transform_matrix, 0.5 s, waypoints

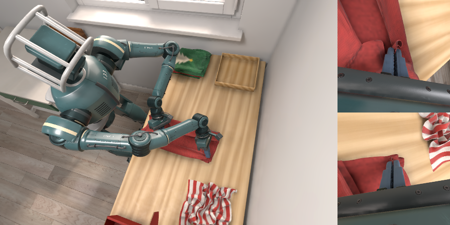R 614 -74 30, 33 -52 -79, -8 -85 52, 2. L 358 -44 34, 27 -59 -76, -53 -75 40, 3. Base. Camera 627 -311 1045, -25 37 -89, 94 29 -14
right matrix: 0.942 -0.075 0.326 0.614 0.111 -0.849 -0.516 -0.074 0.316 0.522 -0.792 0.030; gripper: 0.002
left matrix: 0.807 -0.525 0.269 0.358 -0.293 -0.753 -0.589 -0.044 0.512 0.397 -0.762 0.034; gripper: 0.003
base: 0.000 0.000 0.000

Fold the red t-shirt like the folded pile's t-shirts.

right matrix: 0.943 -0.074 0.324 0.614 0.111 -0.849 -0.517 -0.072 0.313 0.523 -0.793 0.028; gripper: 0.017
left matrix: 0.808 -0.525 0.269 0.358 -0.293 -0.753 -0.589 -0.037 0.512 0.397 -0.762 0.032; gripper: 0.018
